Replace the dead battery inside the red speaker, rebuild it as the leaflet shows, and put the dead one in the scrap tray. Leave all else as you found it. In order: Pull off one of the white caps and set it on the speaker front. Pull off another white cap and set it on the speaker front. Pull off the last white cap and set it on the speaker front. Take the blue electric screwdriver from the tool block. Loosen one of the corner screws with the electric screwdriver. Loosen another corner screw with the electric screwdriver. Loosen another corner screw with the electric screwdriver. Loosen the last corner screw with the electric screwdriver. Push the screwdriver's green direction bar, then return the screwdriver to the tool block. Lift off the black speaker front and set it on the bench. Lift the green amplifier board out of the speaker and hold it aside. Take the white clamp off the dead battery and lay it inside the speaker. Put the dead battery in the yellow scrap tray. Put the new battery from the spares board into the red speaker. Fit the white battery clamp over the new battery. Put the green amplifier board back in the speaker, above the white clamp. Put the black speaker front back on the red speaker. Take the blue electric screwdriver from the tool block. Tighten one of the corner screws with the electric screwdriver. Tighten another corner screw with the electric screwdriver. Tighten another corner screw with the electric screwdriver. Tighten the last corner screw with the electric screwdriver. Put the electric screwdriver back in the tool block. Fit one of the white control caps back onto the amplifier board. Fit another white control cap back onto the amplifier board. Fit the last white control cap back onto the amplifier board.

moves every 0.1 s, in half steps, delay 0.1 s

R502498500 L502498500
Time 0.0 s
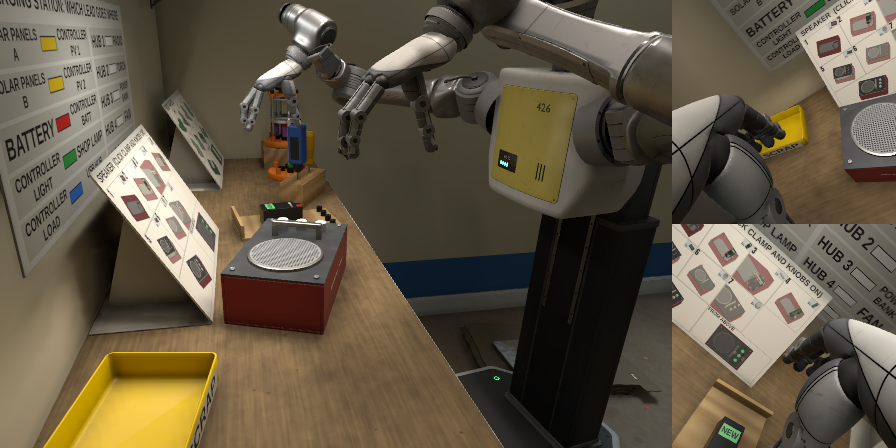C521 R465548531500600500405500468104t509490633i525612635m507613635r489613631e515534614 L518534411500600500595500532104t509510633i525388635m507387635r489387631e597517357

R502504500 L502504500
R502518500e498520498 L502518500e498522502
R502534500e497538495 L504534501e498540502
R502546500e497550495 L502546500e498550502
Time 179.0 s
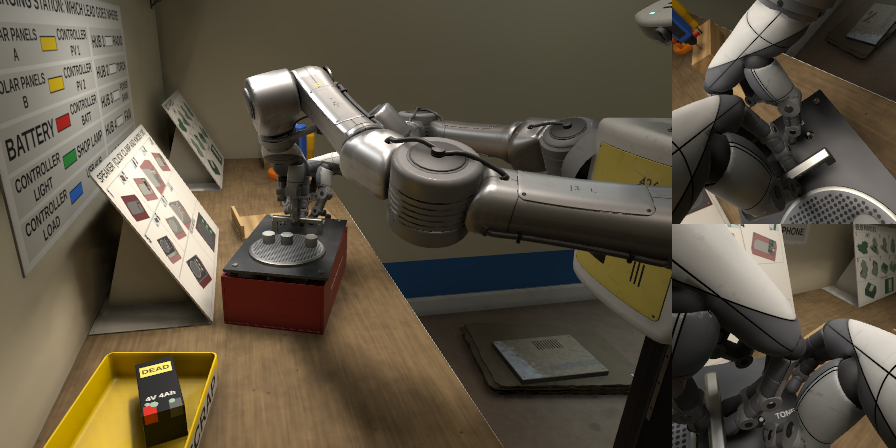C521 R484582474467591474432496573040t514523634i525580635m507578635r489544570e554553548 L482579459501597475483476405007t517459633i524436635m507436634r489453560e529541382

R504506502 L502494502498504500500t504470485
R504506500 L504496500t504470485
R504504500 Lt504470485
L504494500t504470485
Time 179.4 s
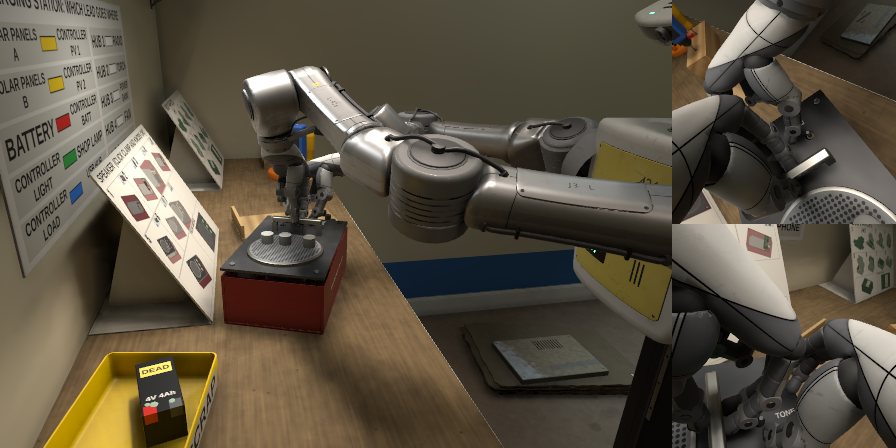C521 R484583475467591474433496574040t514523634i525580635m507578635r489544570e554553548 L482580459501597475482475405007t517459633i524436635m507436634r489453560e529541383

R502502500 Lt504470485
R500504498 L502492498t504470485
L504492494t504470485
R504502494 Lt503470485
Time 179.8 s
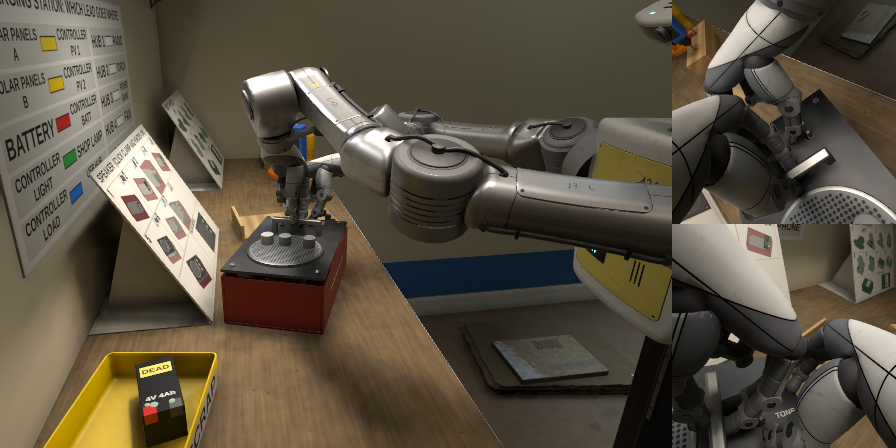C521 R484583475467591474433496574040t514523634i525580635m507578635r489544570e554554548 L482580459501597475482475405007t517459633i524436635m507436634r489453560e529541383

R506502496 L506492496t503470485
R506502498 L508492497t503470485
R504502502 L506494500t503470485
R502502502 Lt503470485
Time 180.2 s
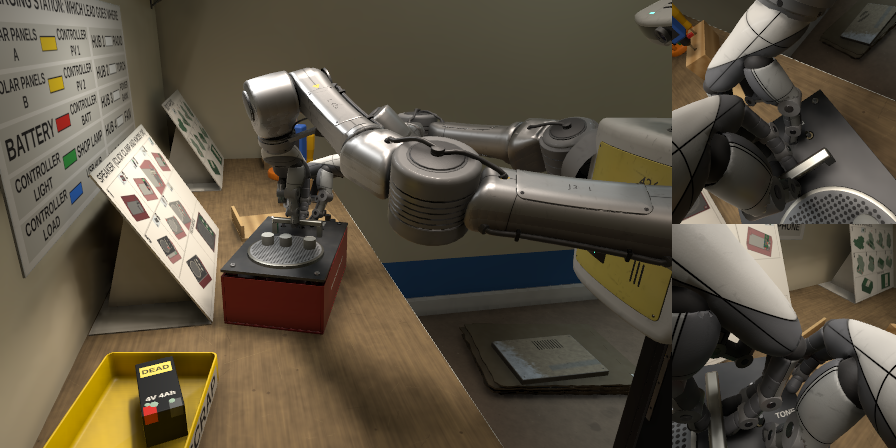C521 R484583475467591475433496574040t514523634i525580635m507578635r489544570e554554548 L482580459501597475482475405007t517459633i524436635m507436634r489453560e529541383

R502504500t500498500m500502501r500500502 L502494500t503470486
R502504498m500503501 L504496498t503470485
R502506496 L504496496t503470485
R502506498t500498501m499503501 L504496496t503470485
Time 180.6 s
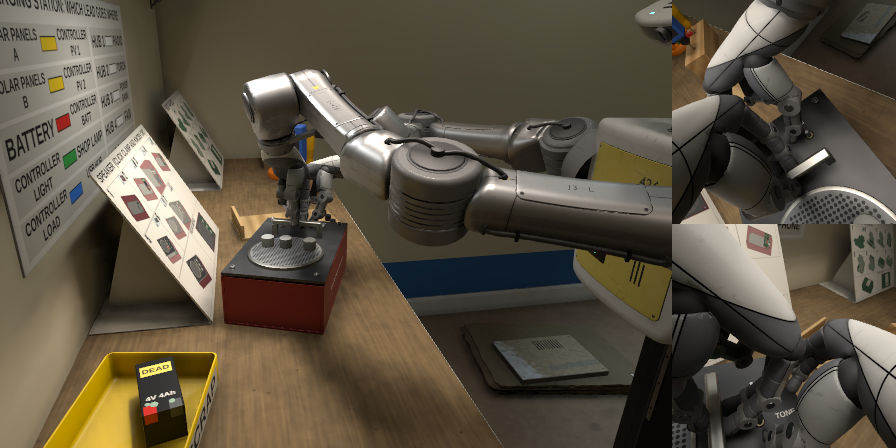C521 R484584475467591475433496574042t514522634i525580635m507579635r489544571e554554548 L482581459501597475482475405007t517459633i524436635m507436634r489453560e529541383

R502506498m499504501 Lt503470485
Lt503470485
Rm500503501 Lt503470486
Lt503470486
Rt500498500i500501500m500504501 L504500496500500500500t502475489i499514494m499512494
R502500498t500497500 Lt501490497i500506498m499505498
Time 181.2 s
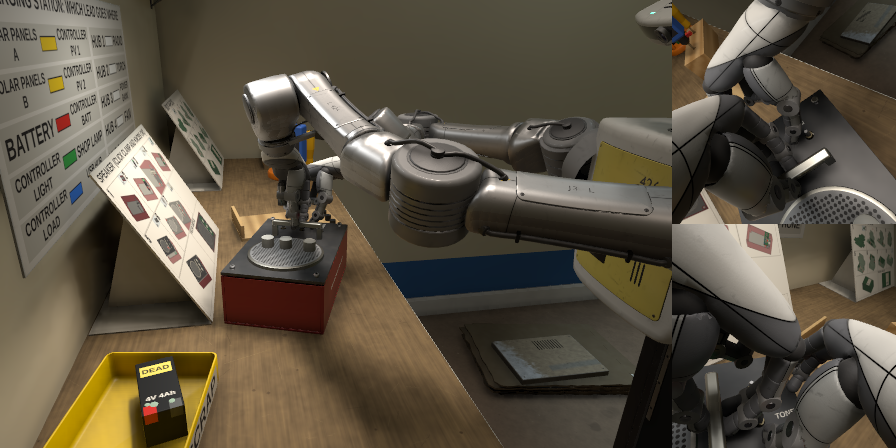C521 R484584475467591474433496574042t514522634i525580635m507580635r489544571e554554548 L482581459501597475481475405007t517459633i524436635m507436634r489453560e529542383

R502498498i500501500m500505501 Lt500501500i499500500m500499500
R502492500t499495500i500503500m500506501 Li499500500
R504486504t500497500m500505501
R507478511t500499500m500501500
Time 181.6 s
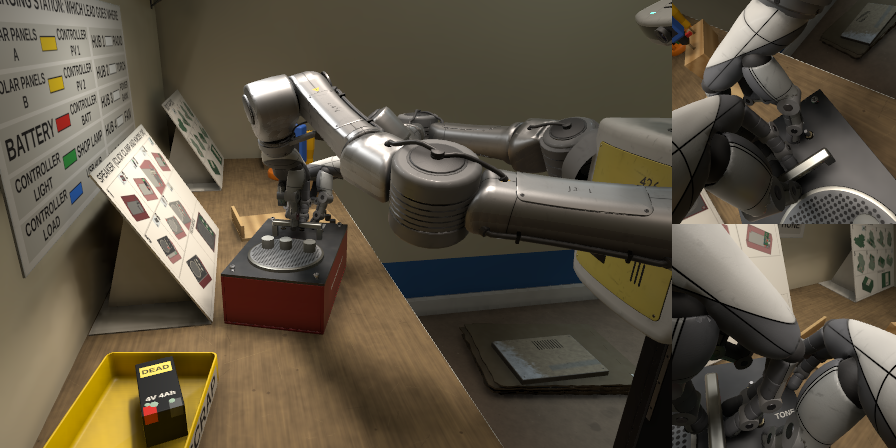C521 R484584475467591475433496574050t513518634i525582635m507586636r489544571e554554549 L482581459501597475481475405011t517461633i525434635m507434634r489453560e529542383

R513470517m500498499 Lt500501500i500499500m500499500
R522462520t500501500m500497499
R528456524t500499500i500502500m500500499 Lt500502499i499499499m500499499
R517460537504496498500t500498500m500501500 Lt499505500i499496499m500496500r500501502
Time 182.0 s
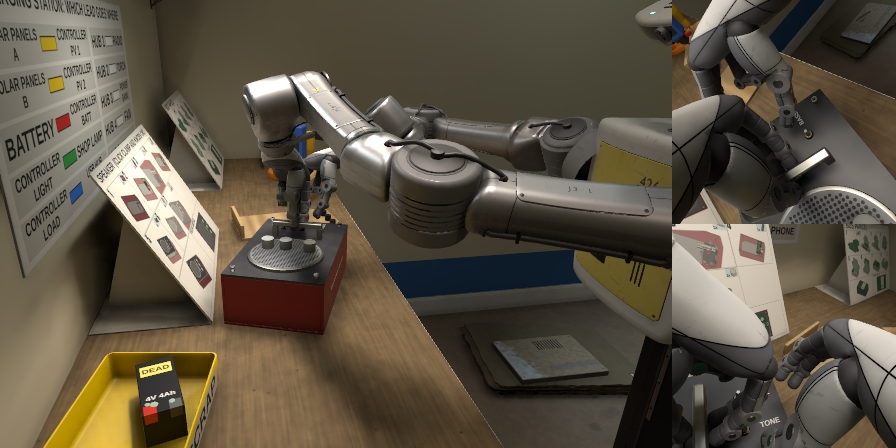C521 R488577479467591474433496574050t513518634i525584635m507584635r489544571e559549553 L482581459501597475482475405013t517462633i525433635m507433634r489453560e529542383

R502470550506492496500e547460530 Li500496500m500497501r500502505
R493474561507490493500t499496500i500504501m500504501 Lt499507501i501494501m500495501r500501506
R491474565509488493500t500499500i500501500m500501500 L502496498i501497501r500501506
R491472567509488493500t499496500i500504500m500504500 L504476496r500501505
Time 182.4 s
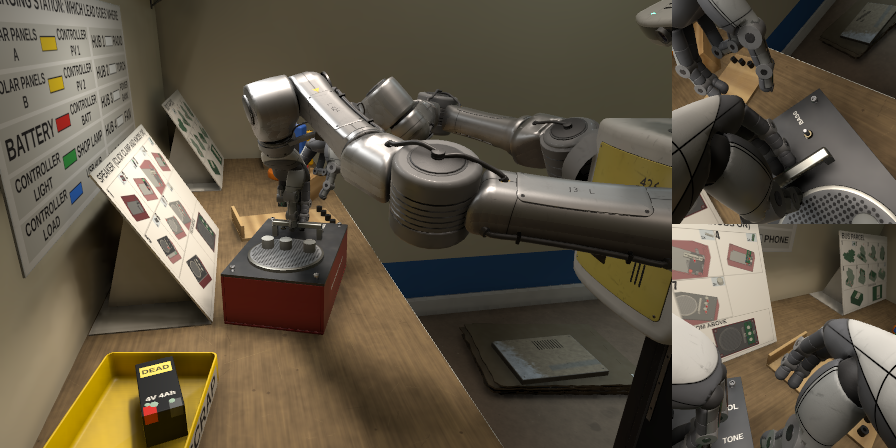C521 R487571493473593477427495569057t513514634i525587636m507588635r489544571e570540559 L482581459501597475482475405026t515470634i525427635m507428635r489455567e529542383

R491472567507488493500t500499500i500501500m500501500 L505454492
R493472567507488493500t499496500i500504500m500504500 L510440473502492502500r500501502
R493472565509486493500t500499500i500501500m500501500 L514438451504484502500t500501500e487480435
R491472563509486493500t499496500i500504500m500504500 L516450424504474502500r500500501e486492399
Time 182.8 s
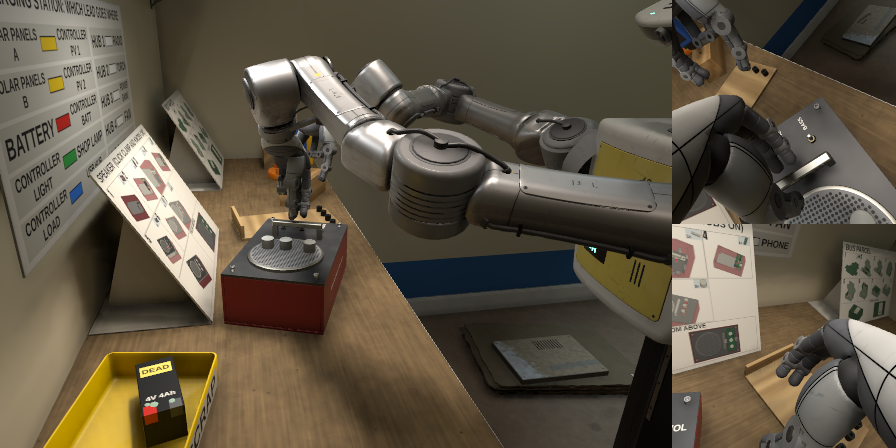C521 R486566506479596480422496562063t512512634i526590636m507590635r489544571e580534563 L483572456501597475485476404028t515471634i525427635m507427635r489457571e528537375

R491472565510488495500t500499500i500501500m500501500 L519468408506468504500t500501500e488506377
R491474567510488495500t499496500i500504500m500504500 L522480400506466504500
R491474567509488493500t500498500i500502500m500501500 L524482398506466504500t500501500i501499500m500499500
R491474567509488493500t499495500i500505500m500504500 L524482398506464502500
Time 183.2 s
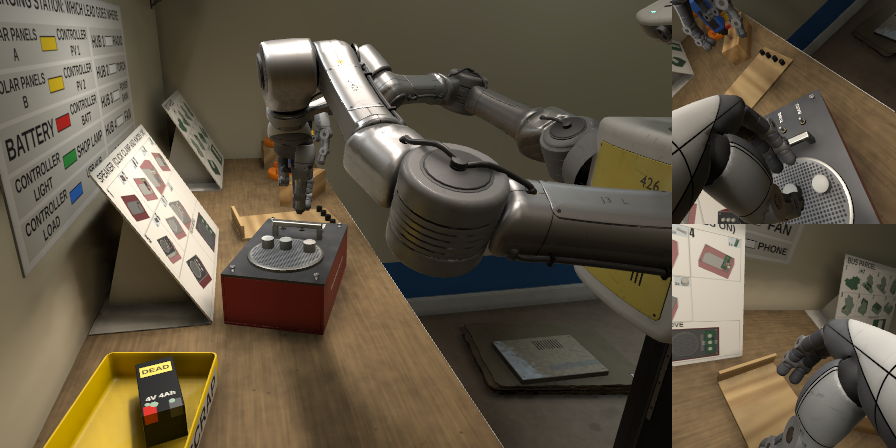C521 R484561521486598485416496554069t512509634i526593636m507594635r489544571e587529565 L487565437502598480508480402029t515472634i525427635m507427635r489456571e527539347

R493472567510488495500t500498500i500502500m500502500 L524480398506464502500t500501500
R493472567510488495500t499496500i500504500m500505500 L524482398506464502500
R491474565509488493500i500502500m500503500 L524482400506466504500t500501500i500499500m500499500
R491474565509488493500t499495500i500505500m500505500 L522482398506466504500
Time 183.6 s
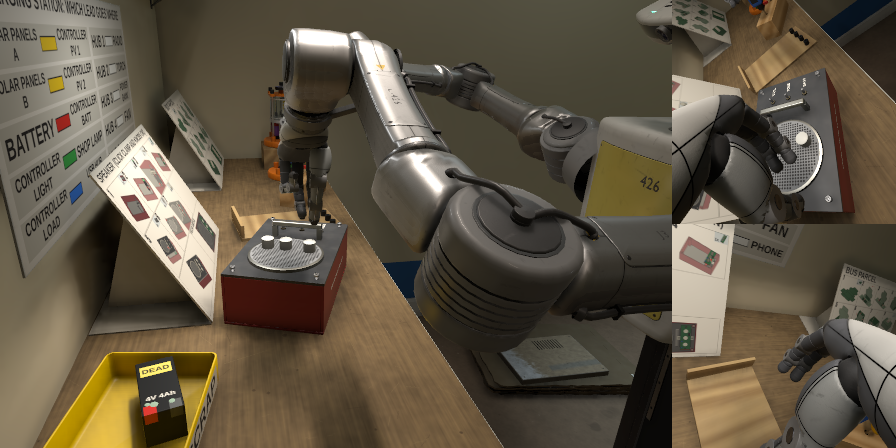C521 R482556536492599490411497545077t511505634i526598636m507598635r489544571e589527565 L492562416504599486534486407030t515473634i526426635m507426635r489456571e533541323

R491474567509488493500t500497500i500502500m500502500 L522480398506466502500
R493476567510488495500t499495500i500505500m500505500 L524482398504464502500
R491478567510490495500t500497500i500503500m500503500 L524482400504464504500t500501500
R492482573510492495500t499495500i500505500m500506500 L524482400506466504500e562490417
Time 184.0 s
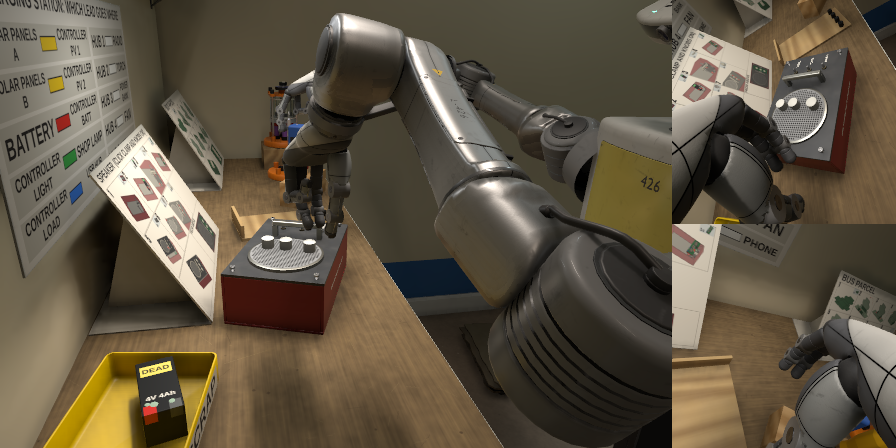C521 R479550553498600497406500535089t510498634i526603636m507603635r489544571e588527565 L497557393503600492560492420032t515473634i526425635m507425635r489456571e544541303

R490486581508494497500t499493499i500507500m500507500 L524482398506466504500i500499500m500499500
R489490589504496498500t499493499i500508499m500508500 L524482398506466504500
R489494591 L524482402504466502500
R492498579e481502493 L519484416504470502500
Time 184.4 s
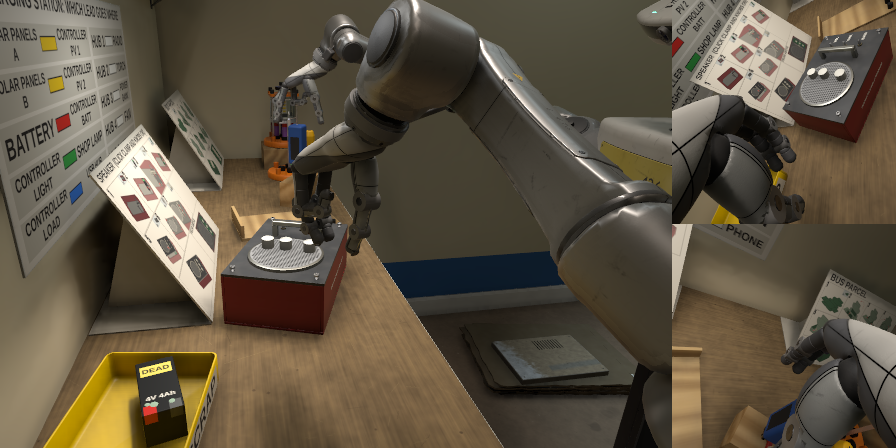C521 R477549569501600499405501532104t509491633i526611635m507611636r489544571e584528564 L501554374501600498576498435033t515474634i526424635m507424635r489456571e560539286

R495500559 L517486432504476502500
R497498532 L511492459
L505496484500496500500
hold
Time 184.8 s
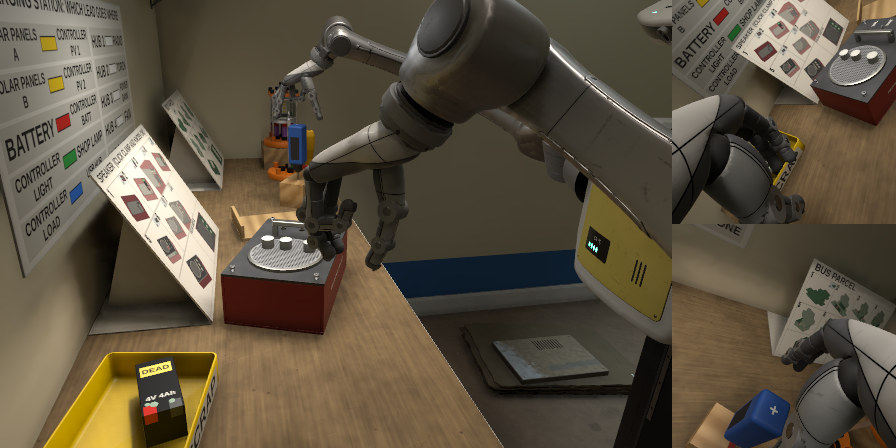C521 R476549580501600499405501532104t509490633i526610636m507612635r489544571e582528563 L504552363500600500585500447033t515474634i526424635m507424635r489456571e568538280

hold
hold
R504496498
R504496496
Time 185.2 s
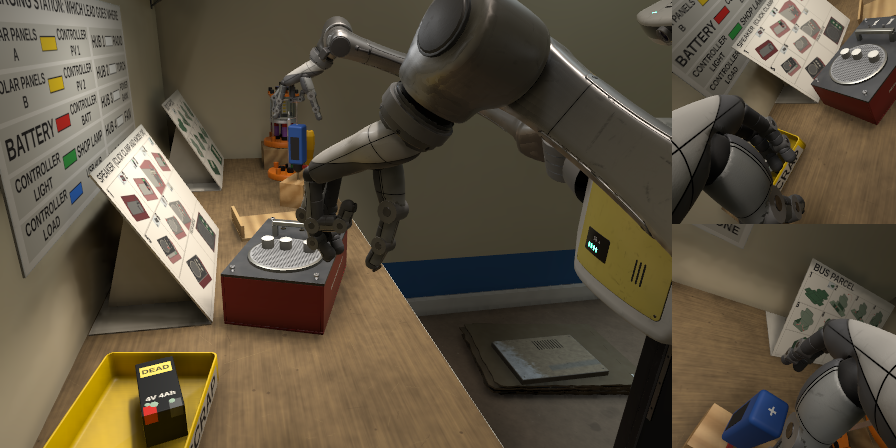C521 R475549580500600500405501532104t509490633i526610636m507612635r489544571e583528563 L504552363500600500585500447033t515474634i526424635m507424635r489456571e568538280

R504494494 L502500498
hold
hold
hold
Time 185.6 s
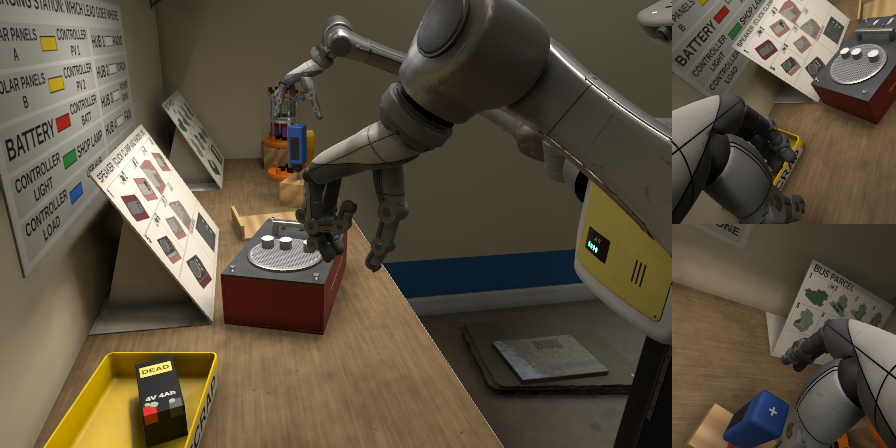C521 R476549580500600500405500532104t509490633i526610636m507612635r489544571e583528563 L504552363500600500585500447033t515474634i526424635m507424635r489456571e568538280

hold
Rr500499502
Rr499499519
Ri499502499r498516546
Rr498551554
Rr500564535
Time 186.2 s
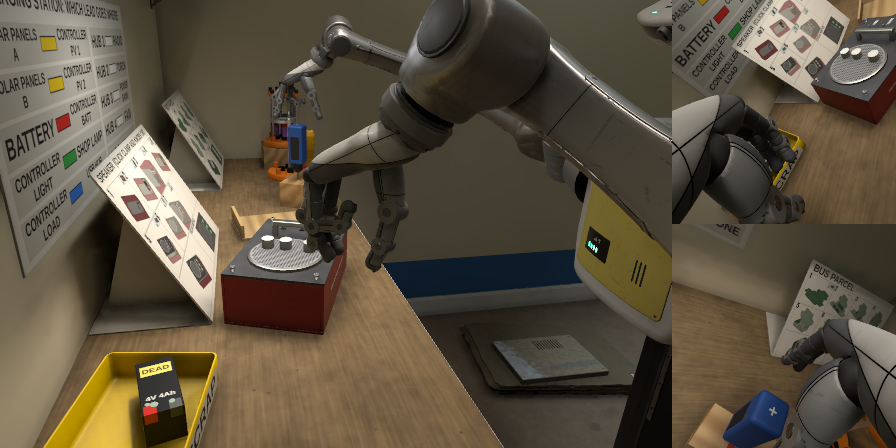C521 R476549580500600500405500532104t509490633i525608636m507612635r487562621e583528563 L504552363500600500585500447033t515474634i526424635m507424635r489456571e568538280

Rr501549510
Rr502520499
Rr501509499
R504498498t500502500i501502499m500498500r500502500
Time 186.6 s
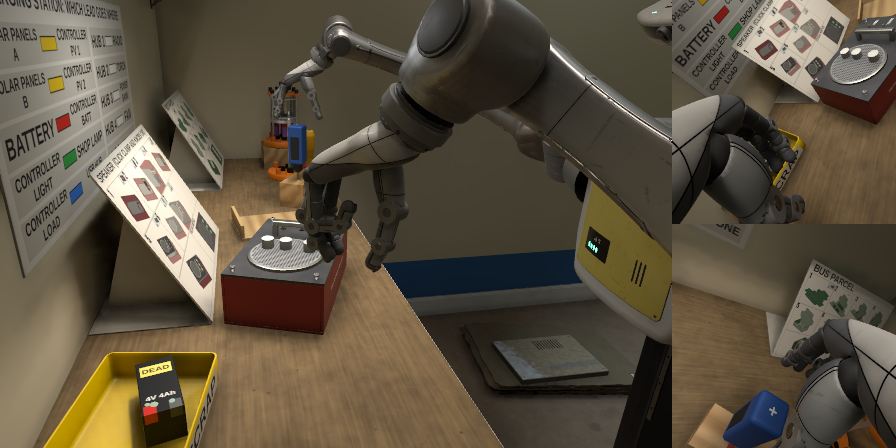C521 R476549580500600500405500532103t509490633i524608636m507612635r489612631e583528563 L504552363500600500585500447033t515474634i526424635m507424635r489456571e568538280

R502502498t500506501i500502499m500499500
R502506498500498502500t500502501i500505499r500499500
R500508498t500501500i500503499m500497500r500497500
R502506500t500502500i500500499m500495500r500495500
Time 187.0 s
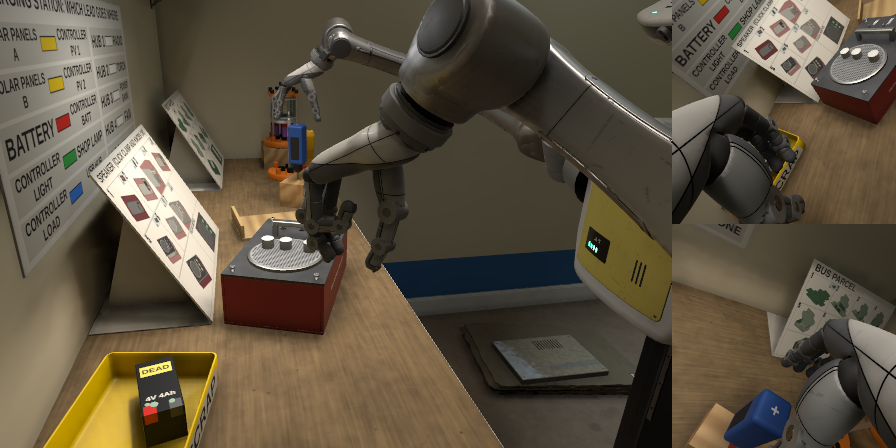C521 R475550580500600500405500531100t509494634i524610636m507610635r489610631e584528564 L504552363500600500585500447033t515474634i526424635m507424635r489456571e568538280

R502506498i500496500
R502506498t500509501i500496501r500496500
R500508498500498500500t500499500i501501500r500499500
R500508498t500500499i500498500m500497500r500497500
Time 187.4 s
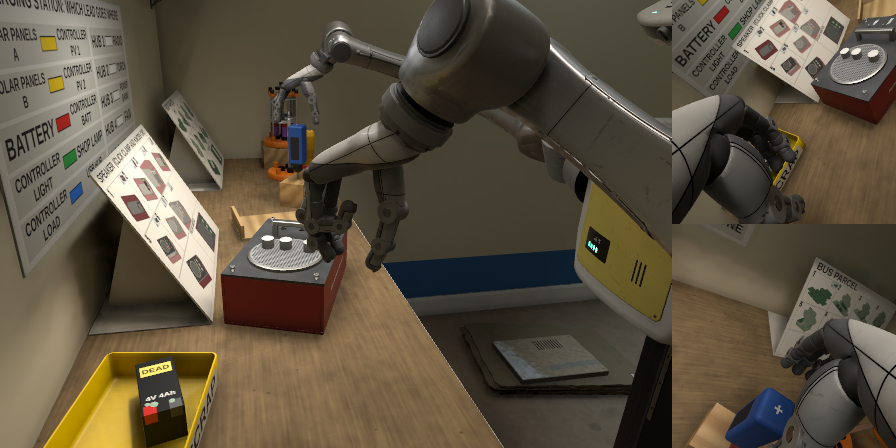C521 R475552580500600500405500531091t510499635i525606636m507606635r489605631e584529564 L504552363500600500585500447033t515474634i526424635m507424635r489456571e568538280

R500506498t500501499i500498499m500495500r500496500
R502514498m500495500
R504538498t500503500i500497500
R504560500t500509501i500496501m500497500
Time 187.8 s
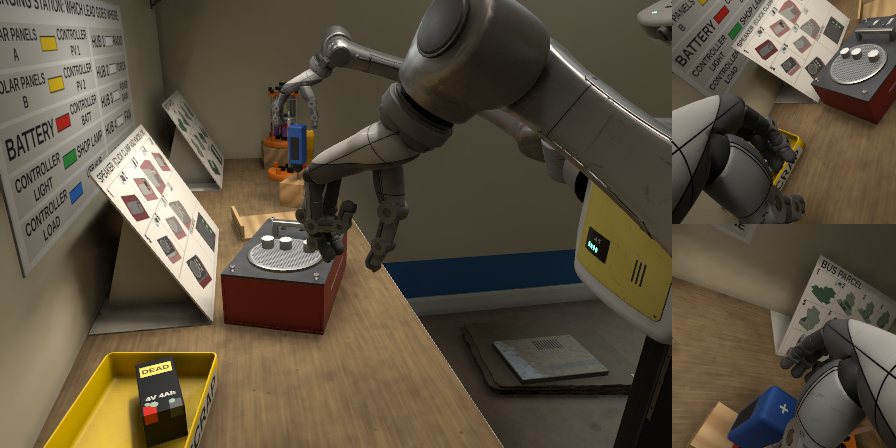C521 R475559580500600500405500531084t511501634i525602636m507601635r489601631e585530564 L504552363500600500585500447033t515474634i526424635m507424635r489456571e568538280

R502570500t500501500i500498500m500501500
R502562498m500501500
R504534496m500501500
R504508498
